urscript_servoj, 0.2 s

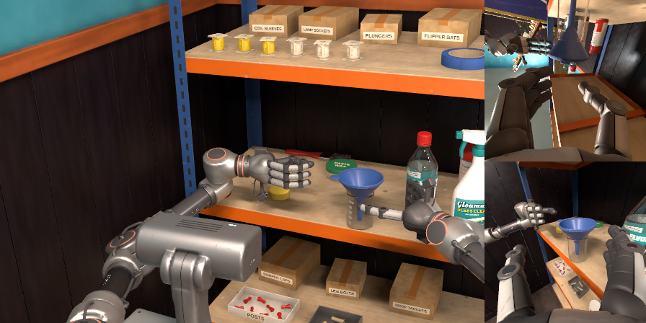R joints 107 53 -91 105 130 -12 63, 703 -138 141, 54 84 -1, 84 -54 0, 126, tips 0 -75 145, 23 73 147, 0 74 146, -23 73 147. L joints 85 27 -66 50 -26 57 16, 769 97 155, 25 -97 0, 97 25 0, 43, tips 0 31 145, 23 -29 146, 0 -29 147, -23 -29 146. Torso joints 471. Base. Camera -659 -481 839, 81 43 -39, 45 -89 -5
servoj([1.8594, 0.9323, -1.5816, 1.8264, 2.2716, -0.2033, 1.1049]) # right
rq_move(0) # right
set_thumb([0.000, -0.075, 0.145]) # right
set_index([0.023, 0.073, 0.147]) # right
set_middle([0.000, 0.074, 0.146]) # right
set_ring([-0.023, 0.073, 0.147]) # right
servoj([1.4888, 0.4784, -1.1577, 0.8686, -0.4589, 1.0019, 0.2803]) # left
rq_move(169) # left
set_thumb([0.000, 0.031, 0.145]) # left
set_index([0.023, -0.029, 0.146]) # left
set_middle([0.000, -0.029, 0.147]) # left
set_ring([-0.023, -0.029, 0.146]) # left
set_torso([0.471])
set_base([0.000, 0.000, 0.0000])

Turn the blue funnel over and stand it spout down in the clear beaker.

servoj([1.8811, 0.9617, -1.5968, 1.8664, 2.2673, -0.2009, 1.1225]) # right
rq_move(1) # right
set_index([0.023, 0.074, 0.146]) # right
set_ring([-0.023, 0.074, 0.146]) # right
servoj([1.4891, 0.4774, -1.1582, 0.8665, -0.4588, 1.0028, 0.2800]) # left
rq_move(168) # left
set_ring([-0.023, -0.030, 0.146]) # left
set_base([0.000, 0.000, 0.0001])
